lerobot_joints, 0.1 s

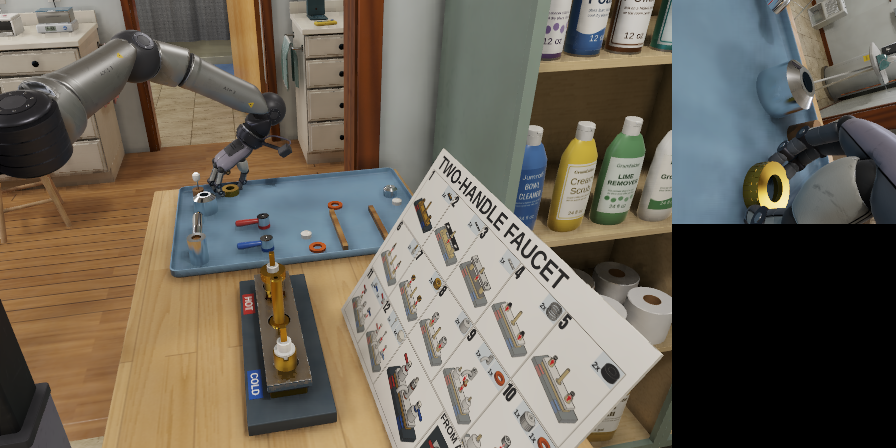R joints 104 21 -52 68 65 -96 168, 404 -421 898, 22 9 -97, -36 93 0, 31, tips 13 17 104, 20 61 105, 5 61 105, -9 34 54. Torso joints 800. Base. Camera -715 -450 1438, 85 -16 -50, -19 -98 -1
{"j1.pos": 103.8, "j2.pos": 21.2, "j3.pos": -51.8, "j4.pos": 67.7, "j5.pos": 64.5, "j6.pos": -96.3, "j7.pos": 167.6, "grip.pos": 39, "thumb_x.pos": 12.7, "thumb_y.pos": 16.9, "thumb_z.pos": 104.1, "index_x.pos": 19.9, "index_y.pos": 60.6, "index_z.pos": 104.8, "middle_x.pos": 5.4, "middle_y.pos": 60.6, "middle_z.pos": 105.0, "ring_x.pos": -8.7, "ring_y.pos": 33.6, "ring_z.pos": 54.0, "t1.pos": 800.1, "forward.pos": 0.0, "left.pos": 0.0, "turn_left.pos": 0.0}

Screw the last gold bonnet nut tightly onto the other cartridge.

{"j1.pos": 105.2, "j2.pos": 20.8, "j3.pos": -52.7, "j4.pos": 68.5, "j5.pos": 64.0, "j6.pos": -97.0, "j7.pos": 167.7, "grip.pos": 20, "thumb_x.pos": 13.7, "thumb_y.pos": 29.9, "thumb_z.pos": 101.1, "index_x.pos": 18.9, "index_y.pos": 54.6, "index_z.pos": 104.0, "middle_x.pos": 5.5, "middle_y.pos": 53.6, "middle_z.pos": 103.0, "ring_x.pos": -8.7, "ring_y.pos": 33.5, "ring_z.pos": 52.0, "t1.pos": 800.1, "forward.pos": 0.3, "left.pos": 0.0, "turn_left.pos": 0.0}
